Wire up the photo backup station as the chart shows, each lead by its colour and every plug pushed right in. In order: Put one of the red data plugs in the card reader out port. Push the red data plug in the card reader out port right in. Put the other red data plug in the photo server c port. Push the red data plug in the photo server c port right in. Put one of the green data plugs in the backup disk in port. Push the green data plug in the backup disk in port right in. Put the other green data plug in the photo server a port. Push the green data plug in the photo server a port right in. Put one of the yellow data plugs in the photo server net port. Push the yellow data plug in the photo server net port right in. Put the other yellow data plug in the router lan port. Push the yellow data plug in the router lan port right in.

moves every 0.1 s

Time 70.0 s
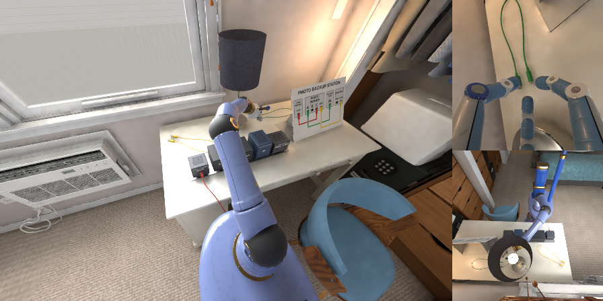C549 R547647452549566557457575450026t500479646i519510646m482511646e496580340

R497519522501501500500
R499510511
R499503504
hold
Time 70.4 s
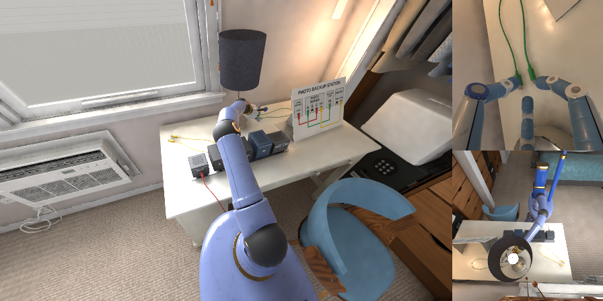C549 R547651457550566557457575450026t500479646i519510646m482511646e499588344

hold
R505505506
R510509512
R513514516
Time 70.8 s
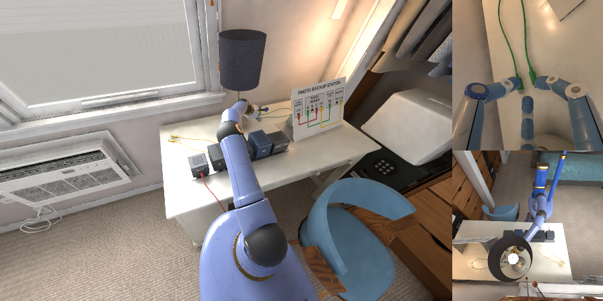C549 R550653460550566557457575450026t500479646i519510646m482511646e502592346

R513515516
R511516513
R507514508
R504510505
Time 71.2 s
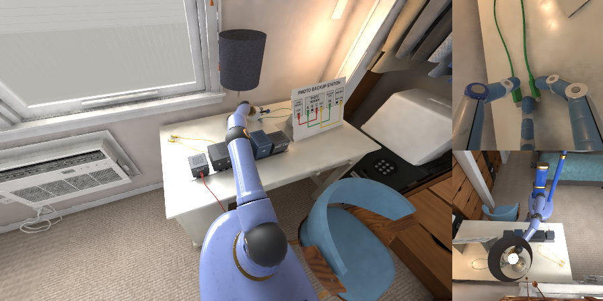C549 R553659464550566557457575451026t500479646i519510646m482511646e509601350

R502507503500499500500
R501504501
Ri500500501m500501501
hold
Ri499501501m500502501
R501502500m500503501
R502501500i499502500m499503501
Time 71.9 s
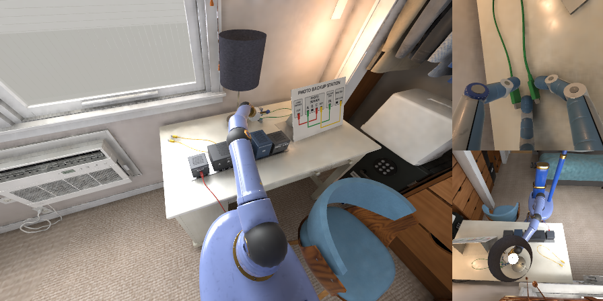C549 R554660465549566557457575450025t500479646i518509647m482509646e511603351

R503501500
Ri500503500m499504501
Ri501502501
Rt500502500i499500501m502501501
Rt500505500i497498500m504499500
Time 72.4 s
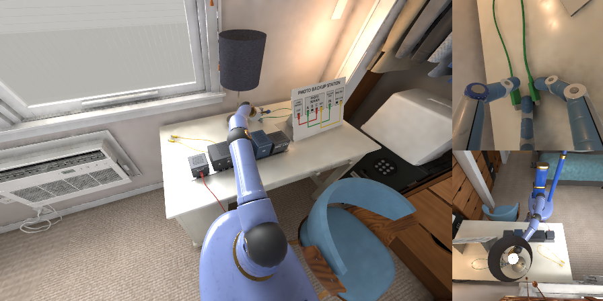C549 R554660466549566557457575450024t500480646i517510646m482509646e511603351

Ri496498500
Rt500505500i496498500m505498500
Rt500505500i496498500m504499500
Ri496498500m504499500
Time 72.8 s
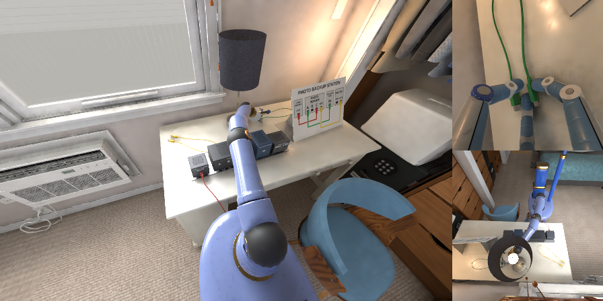C549 R555661465549566557457575450015t500485646i513507646m486507646e511603351

Rt500502499i497498499m503499499
Rt500505497i492496495m508496496
Rt500509494i486493491m514493491
Rt500511494i484492490m516492490
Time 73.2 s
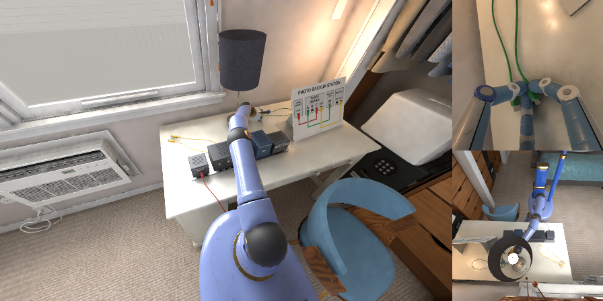C549 R555661465549566557457575450006t500490645i510505645m489505645e511603351

Ri484493490m516493490
hold
Rt500506497i484493490
R500498499
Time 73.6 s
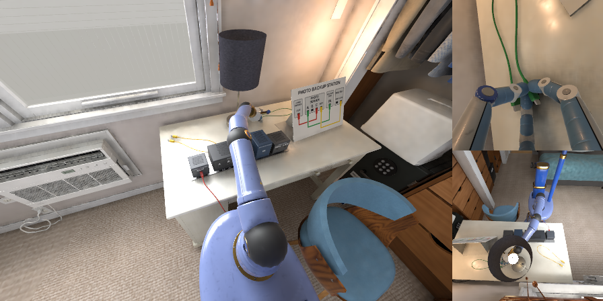C549 R554661465549566557457575450002t500493643i510503645m491504644e511603351

R501488498
R501476495i483494490m515494491
R502469483500501500500
R503466469500502500500
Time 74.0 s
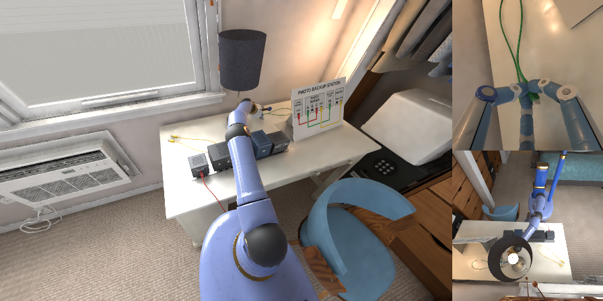C549 R555653462549566557457576450002t500493643i509503644m491504644e508594348

R505467460500502500500e474451476
R509471457499502500500
R512474455499503500500i483495490
R514476453
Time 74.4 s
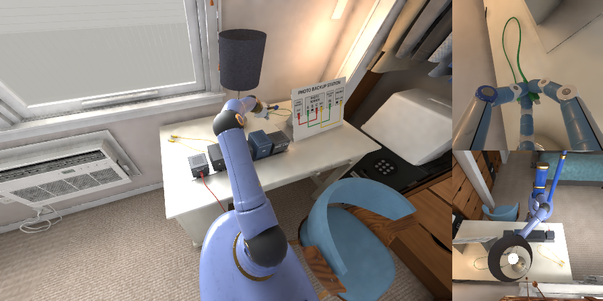C549 R558640445551565556456576452002t500493643i509503644m491504644e499573337

R515477453499503500500m515495491
R516479453499504500500
R515483453499505500500
R515488453499506500500m516495491
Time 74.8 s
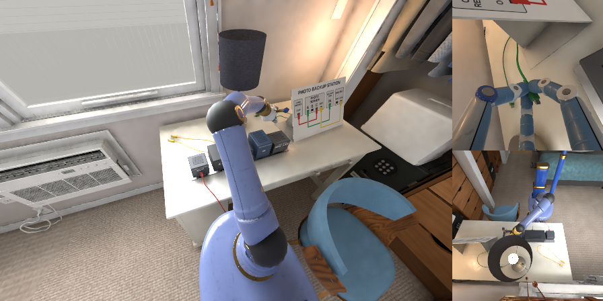C549 R565631425553565554454576453002t500494643i509503644m491504644e497558324

R516492451500508500500t500505497
R517496450500510500500i482495489e487489479
R517498450499511500500e486493482
R517500451499511500500e486495483
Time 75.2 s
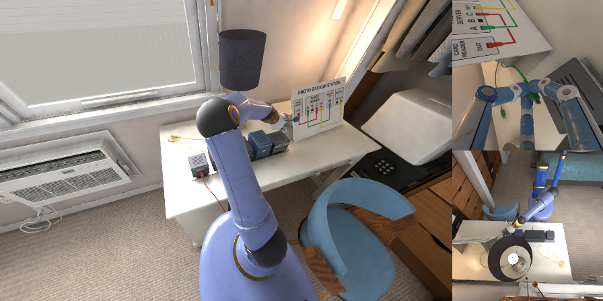C549 R572629404559565547449576459002t500494643i509504644m491504644e493552314

R515503452499511500500e486497486
R512508453500511500500e484501489
R507516456500511500500
R502523458499511500500
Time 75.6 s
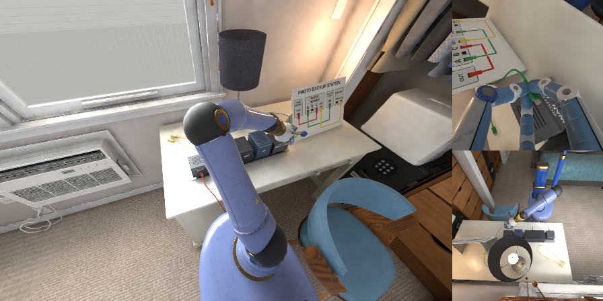C549 R578632384565566538443575468002t500494643i509504644m491504644e487551309

R497529461499511499500i482496489
R492533464500510499500m516495491
R485534469500508500500
R478533474499506500500
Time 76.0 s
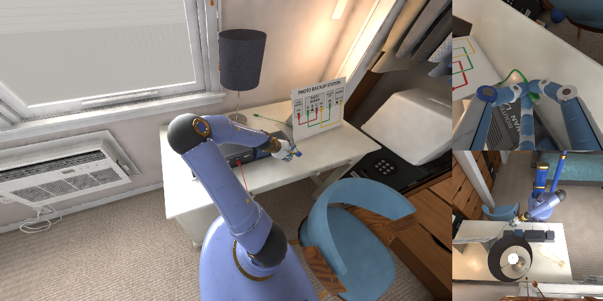C549 R575646368570565529439576476002t500494643i509504644m491504644e477559310

R473528481499505500500i481496489
R471524486
R477518490500502501500
R485512493
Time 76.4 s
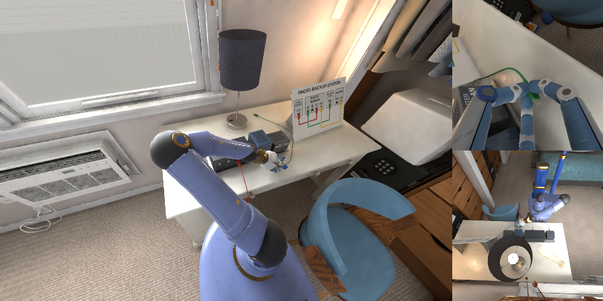C549 R564656361571565526439576478002t500494643i509504645m491504644e466568306

R492506497t500504498m517496491
hold
hold
Rm517495490
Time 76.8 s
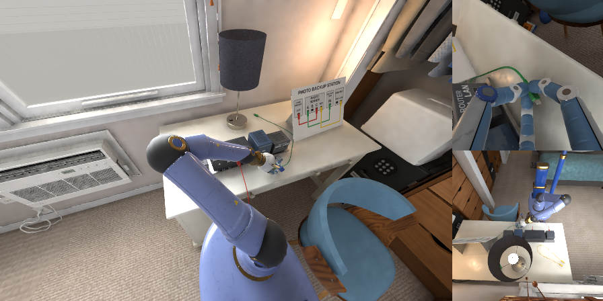C549 R562658360571566525438576479002t500494643i509504645m491504644e464569305

R499500500i481496488
R491501496501500497500
R482503492502499494500
R476504490502498493500
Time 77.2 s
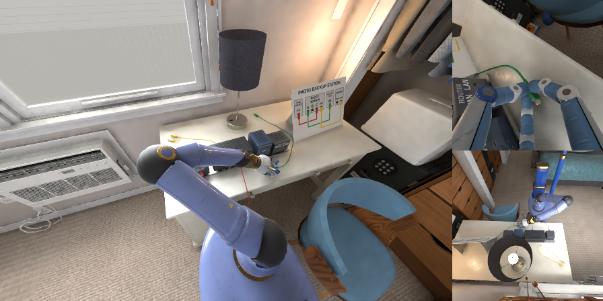C549 R557659358574561527443579479002t500494643i509504644m491504644e459574301

R475504490502499494500e469531467
R475504490502499496500i480496488e476525467
R477503490e484516470
R483502493e491509479
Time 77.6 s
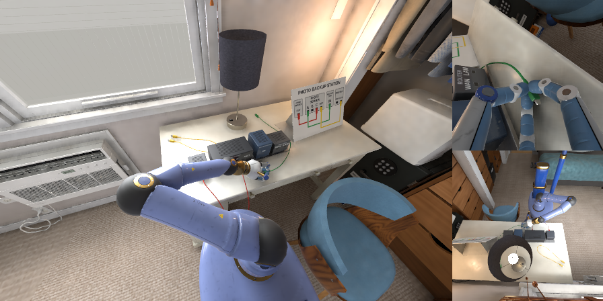C549 R547660353577557530447582480002t500494643i509504644m491504644e448584287

R488502496t500503498e495505487
R493501498e499502494
Re501500499
hold
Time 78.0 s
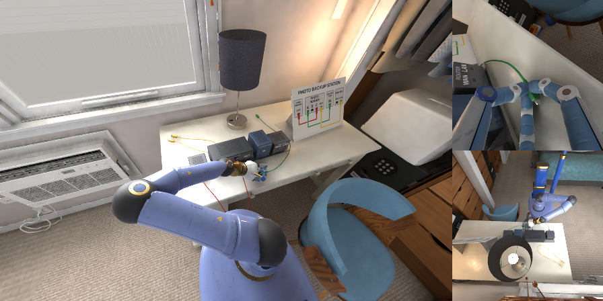C549 R545661352577557529447582480002t500493643i509504644m491504644e447585283

Rt500503499
hold
R500501500
R500502500
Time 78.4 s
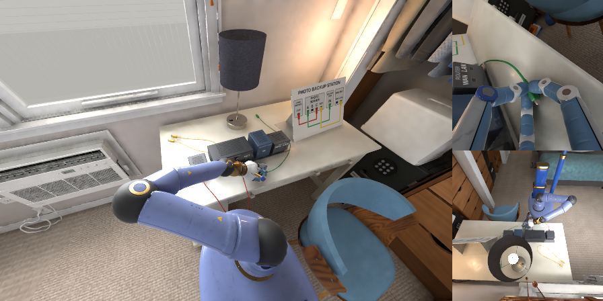C549 R545661352577557529447582480002t500493643i509504644m491504644e447585283

R500502500
R500502500m518495489
hold
Ri479496487
hold
hold
R500500500i480496488m518496490
hold
Ri479496487
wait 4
Rt500503499
Rt500502499i486495492m513496493
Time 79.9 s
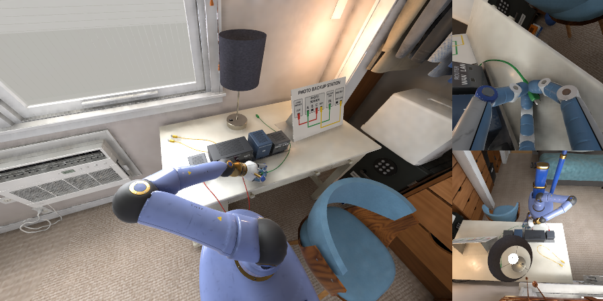C549 R545661352577557529447582480002t500493643i509504644m491504644e447586283

Rt500501500i495499498m504499498
Rt500499500i500501500m499500500
R500499501t500499500i501501500m499501500
Rt500500499i499500500m501500500
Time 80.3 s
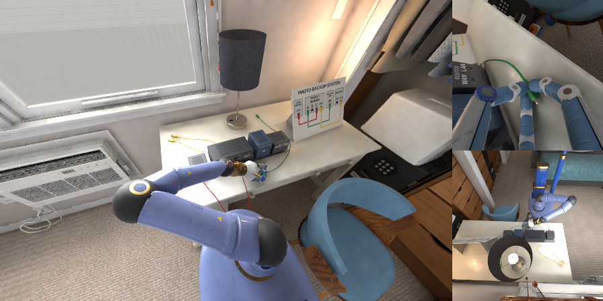C549 R544661353577557529447582480006t500492644i511504645m489505645e447586283

R501499500t500499500i499500500m501500500
Rt500496500i502502499m498502500
R500499500m497502499
Ri502502499m497502499
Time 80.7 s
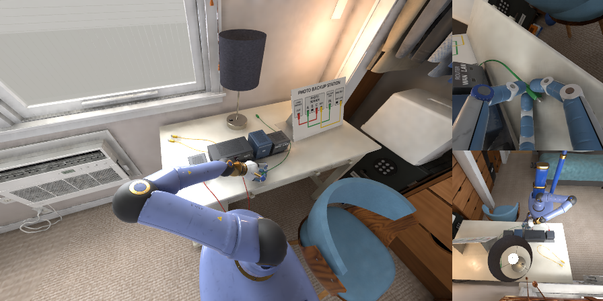C549 R545661352577557529447582480010t500489643i512506644m487506644e447585283

Rt500498501m499501500
Rt500496502i502502502m499502502
Rt500495502i502502502m498502502
Rt500496502
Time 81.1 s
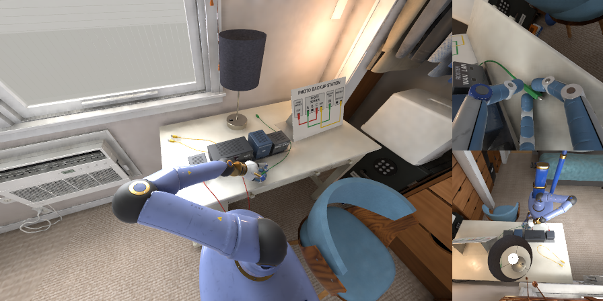C549 R545661352577557529447582480015t500484645i514507645m486507645e447585283

Ri502502501m498502501
Ri502503501
Rt500497500i505505501m495504501
R500499500t500497500i506505502m494505502
R500497500t500497500i507506502m494506502
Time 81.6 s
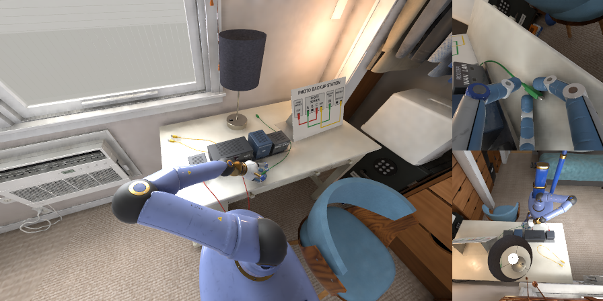C549 R545660352577557529447582480023t500480646i517509646m483509646e447585283

R501495500i506506502m494506502
R501492500
R500488500i500501500m499501500
R500485500499501501500i498498499m502498499
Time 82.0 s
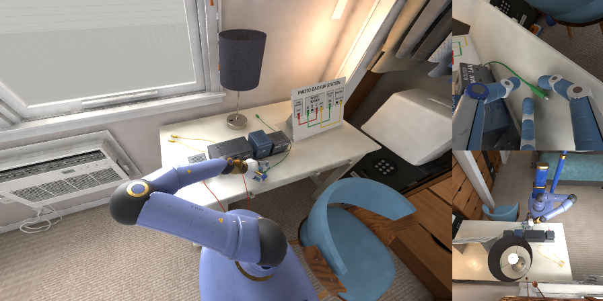C549 R545656352577557529446582480031t500480646i521513647m479513647e448583282

R503486501497505506500i497497499
R505488503495508511500m502498500
R507491504494510513500
R507493504494510514500m501499500
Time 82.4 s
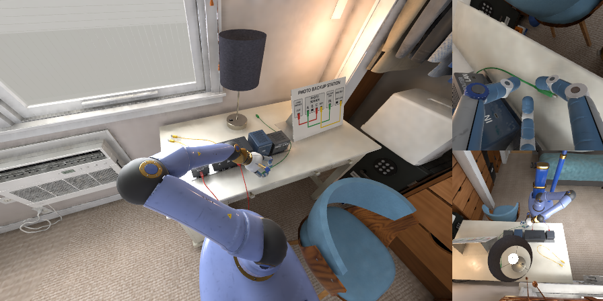C549 R546652353569570516432571482027t500479646i518511646m481511647e456570287

R507495504493510515500e532471526
R507496504493511515500
R507496504493511515500
R507496504493510515500
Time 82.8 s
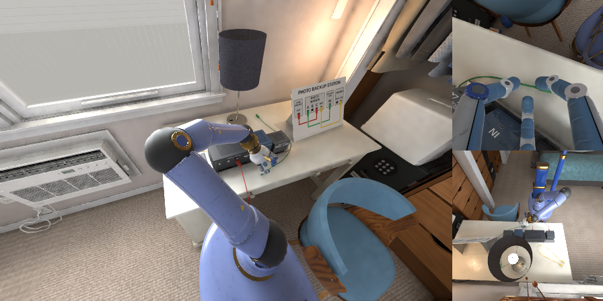C549 R549650355553585498416553487026t500479646i518511646m481511647e470559299

R507496504493510515500
R507496504493511515500
R507497504494511515500e531494526
R507497504494510516500e531497526
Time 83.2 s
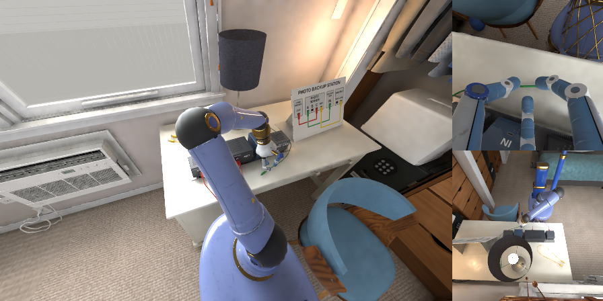C549 R551649356532593482405532497026t500479646i518511646m481511647e484554309

R507497503493510516500
R508498503493511515500
R508498504494511515500
R508498504494510515500
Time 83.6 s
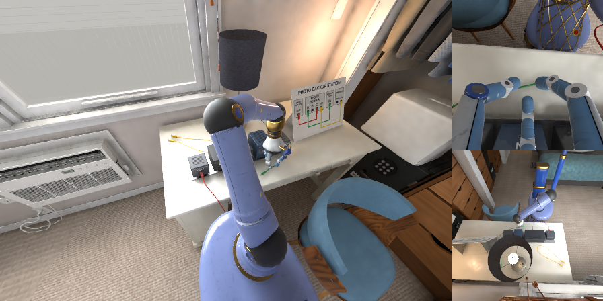C549 R553648357510595470401513508026t500479646i518510646m481511647e497555321

R507498503493510515500
R507499503493510515500e530514525
R508499503494511516500e531516524
R508500503494511516500
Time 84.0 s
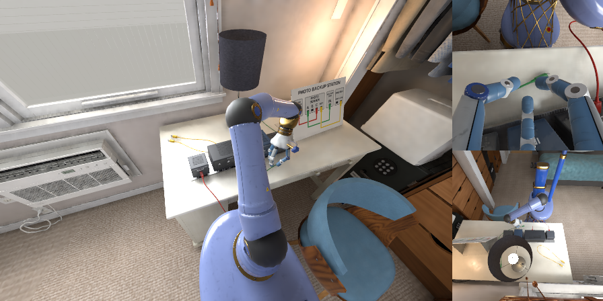C549 R555648358481590460404491525026t500479646i518510646m481511647e510561331

R507500503493511515500
R507500503493510515500
R507501503494510515500
R507501502494511515500
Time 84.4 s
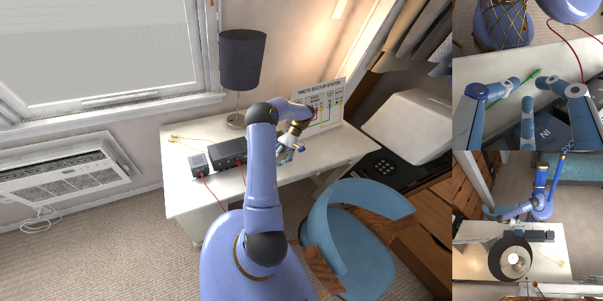C549 R558647360456579456413474541026t500479646i518510646m481511647e524568338

R507502502493511515500e540517508
R507503502493511515500e543515503
R507503502494511515500e543515501
R504505501494509514500e536514499
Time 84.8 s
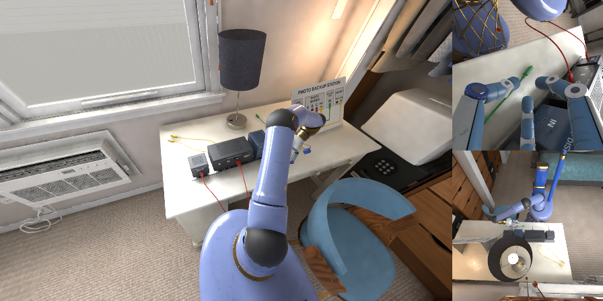C549 R559648361436564457425463555026t500479646i518510646m481511647e541575341

R498511498496506508500e523507498
R493515495499503503500e511500497
R494510496500501501500e503498498
hold
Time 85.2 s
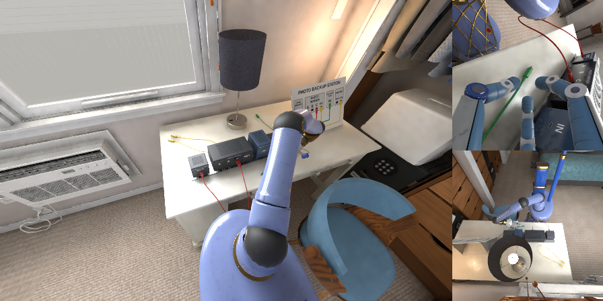C549 R558652359429557458432459560026t500479646i518510646m481511647e548577340

R500501500
hold
R498500499
R491503497e499492496
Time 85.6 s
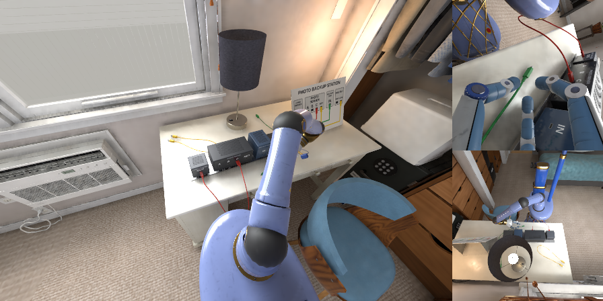C549 R557653359429557458432459560026t500479646i518510646m481511647e547576340

R483506494e497487493
R477507491
R476509491
R482511493
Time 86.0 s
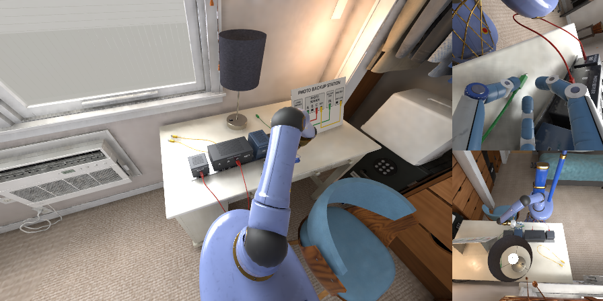C549 R547656356429557458432459560026t500479646i518510646m481511647e545572338

R489512495
R494510497
R497508499
hold
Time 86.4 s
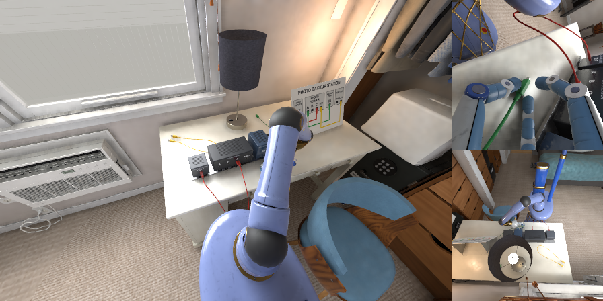C549 R545660354429557458431459560024t500481645i518510646m483512646e543572339

Rt500498501
hold
R499502500501500500500t500496502
Rm498498501
hold
R499502501t500499501i498499500m500497500
Rt500504499i492495497m507494497
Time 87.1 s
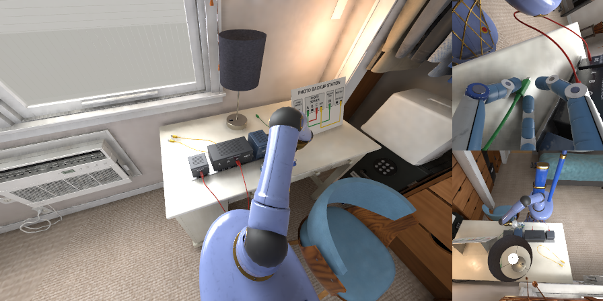C549 R545660354429557459431459560024t500481646i518510646m483511647e543572338

Rt500511496i484491492m515490492
Rt500514494i481489489m519489489
Rt500495502i505503503m495503503
Rt500494503i510506506m493503504
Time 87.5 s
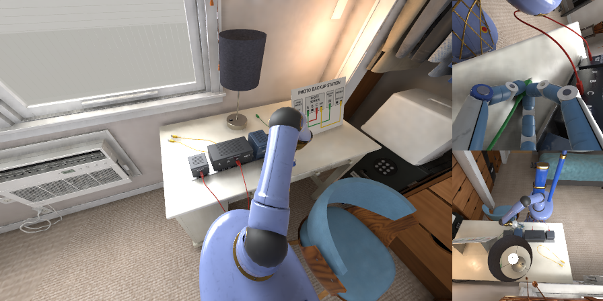C549 R545660354429557459431459560003t500487644i505503641m492506643e543572338

Rt500502500i502501503m501497500
Rt500510496i488493493m513492492
Rt500514493i481489488m519489488
Rt500510494i488493492m512492492
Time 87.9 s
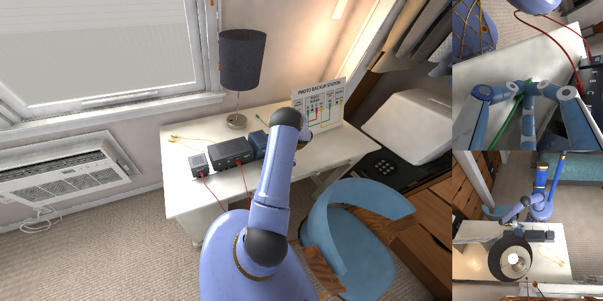C549 R545660354429557459431459560002t500488644i505503642m493506643e543572338

Rt500508496i495497497m508493495
Rt500508496i495497497m509492494
Ri494496497m509491494
Rt500509496
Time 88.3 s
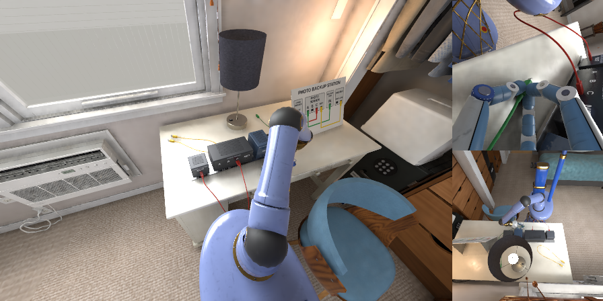C549 R545660354429557459431459560002t500489644i505503641m492506644e543572338

Rm510490493
Rt500511495i493495496m512490492
R500498500t500513493i490494493m514488489
R500489500499501500500
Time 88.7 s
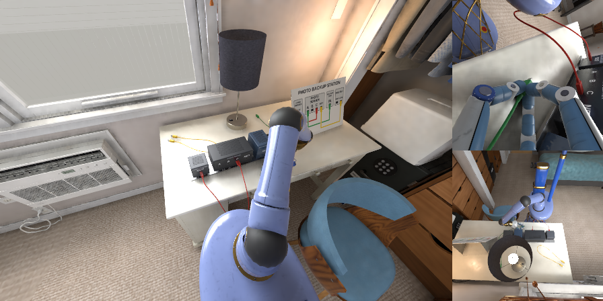C549 R545660354429557459432459560002t500489645i504503642m492506644e543572338

R500481500498502501500
R501483501494505502500i492495494
R503491502489509503500
R504497503486511505500m513487489e517513503
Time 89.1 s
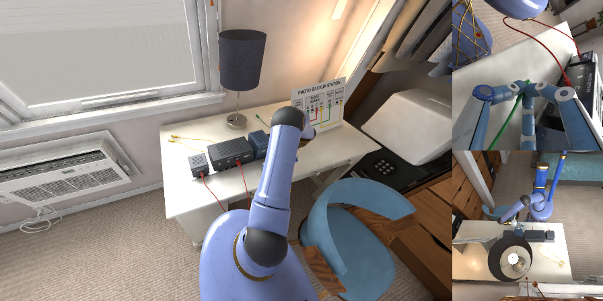C549 R546654355425552459437463569000t500489645i503502641m492506644e545571338

R504498503485512505500e525512499
R503498503486512505500e527509495
R503498502486512505500e527508493
R503499502486512505500e527508492
